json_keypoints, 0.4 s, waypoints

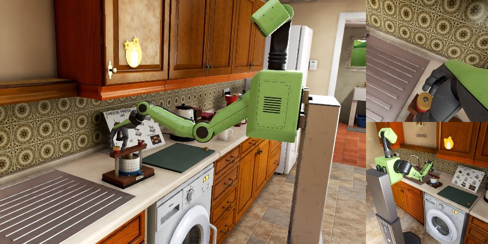R 714 -6 180, 2 31 -95, 100 -8 -1, 43, tips 15 18 125, 24 76 126, 6 75 126, -10 40 66. Base. Camera -39 1105 605, 36 -91 -22, -93 -37 4
{"arm": {"points": [712.5, -43.4, 294.0, 683.1, -3.9, 180.2, 745.6, -8.9, 179.6], "thumb": [14.5, 17.8, 124.7], "index": [23.8, 75.7, 125.6], "middle": [6.2, 75.4, 125.5], "ring": [-10.0, 40.1, 65.9]}, "base": [0.0, 0.0, 0.000]}

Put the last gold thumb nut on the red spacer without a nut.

{"arm": {"points": [712.8, -42.4, 327.5, 682.1, -2.9, 213.6, 747.1, -8.1, 213.0], "thumb": [14.5, 16.8, 124.7], "index": [23.8, 76.7, 125.6], "middle": [6.2, 77.4, 125.5], "ring": [-10.0, 40.5, 65.2]}, "base": [0.1, 0.0, 0.000]}
